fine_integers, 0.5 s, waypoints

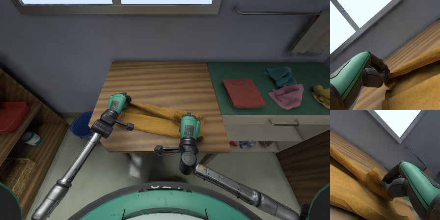R 407 -91 832, 63 -10 -77, 76 -13 64, 0, tips 14 49 121, 18 59 126, 4 56 125, -13 50 122, -28 53 110. L 529 192 823, 63 -11 -77, -76 13 -64, 0, tips 13 -49 121, 22 -57 126, 3 -57 125, -13 -50 122, -27 -52 109. Base. Head 0 52. Camera 99 0 1361, 57 0 -82, 0 -100 0
40684,-9087,83162,19482,16486,5939,0,1427,4894,12053,1779,5922,12591,384,5589,12522,-1280,5025,12154,-2798,5310,10958,52881,19232,82272,-16717,19911,-7177,0,1332,-4894,12061,2179,-5737,12602,324,-5668,12537,-1256,-5019,12203,-2729,-5197,10947,0,0,0,16,9019

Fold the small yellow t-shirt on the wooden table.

41363,-9248,82968,19558,16557,5851,0,1934,7125,10683,1949,3688,11661,471,4757,12092,-1280,5019,12155,-2790,5354,10959,53158,19246,82020,-16846,20092,-6895,0,1970,-7266,10707,1909,-3615,11611,456,-4548,12006,-1258,-5106,12205,-2730,-5192,10948,-15,-2,-4,46,9014
